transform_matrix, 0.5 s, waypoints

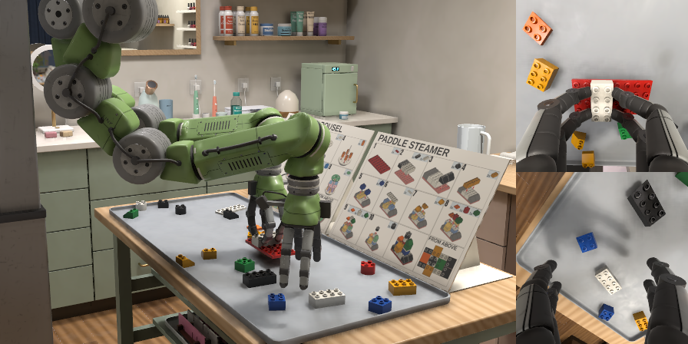R 358 -392 899, 0 1 -100, 68 73 0, 126, tips 18 -74 147, 18 74 147, -18 74 147, -18 -74 147. L 434 -121 874, -1 1 -100, 0 -100 -1, 24, tips 18 19 145, 18 -21 145, -18 -20 145, -18 20 145. Base. Camera -285 -1401 1348, 47 86 -21, 88 -48 0
right matrix: -0.735 0.678 -0.001 0.358 0.678 0.735 0.006 -0.392 0.005 0.003 -1.000 0.899; gripper: 0.126; thumb: 0.018 -0.074 0.147; index: 0.018 0.074 0.147; middle: -0.018 0.074 0.147; ring: -0.018 -0.074 0.147
left matrix: 1.000 0.002 -0.010 0.434 0.003 -1.000 0.011 -0.121 -0.010 -0.011 -1.000 0.874; gripper: 0.024; thumb: 0.018 0.019 0.145; index: 0.018 -0.021 0.145; middle: -0.018 -0.020 0.145; ring: -0.018 0.020 0.145
base: 0.000 0.000 0.000

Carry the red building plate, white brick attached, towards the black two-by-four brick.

right matrix: -0.736 0.677 -0.003 0.357 0.677 0.736 0.001 -0.392 0.003 -0.001 -1.000 0.899
left matrix: 1.000 0.009 -0.001 0.441 0.009 -1.000 0.000 -0.133 -0.001 0.000 -1.000 0.854; gripper: 0.010; thumb: 0.018 -0.013 0.127; index: 0.018 0.026 0.115; middle: -0.018 0.026 0.116; ring: -0.018 -0.025 0.117
